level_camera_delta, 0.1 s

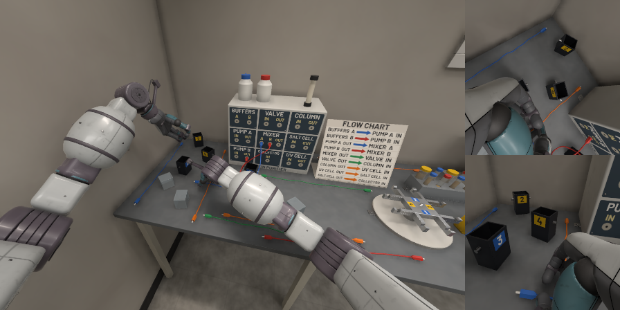R -146 593 620, -46 88 11, 29 3 96, 7, tips 24 39 133, 27 77 135, 8 55 93. L -186 357 656, 88 47 0, 42 -78 -47, 7, tips 24 -39 134, 26 -78 135, 8 -55 92. Base. Camera 1413, 0 58 82, 100 0 0

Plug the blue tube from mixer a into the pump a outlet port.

R493509500500501500499t500500500i500500500m500500500 L500500500500500500499t500500500i500500500m500501500 B500500500
